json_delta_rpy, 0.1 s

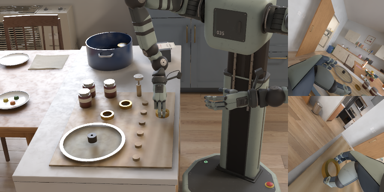R 395 -165 847, 1 0 -100, 88 48 1, 50, tips 13 9 105, 21 72 105, 5 72 105, -8 34 52. L 487 114 1052, -16 -98 -14, -99 16 -1, 70, tips 13 2 104, 18 -81 105, 3 -81 105, -11 -82 102. Base. Camera 1677 671 1792, -71 -51 -49, -56 82 -5

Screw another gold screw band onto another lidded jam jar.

{"right": {"position": {"x": -3.9, "y": -24.9, "z": 8.3}, "rotation": {"roll": 0.5, "pitch": -0.8, "yaw": 2.5}, "grip": 0.43}}
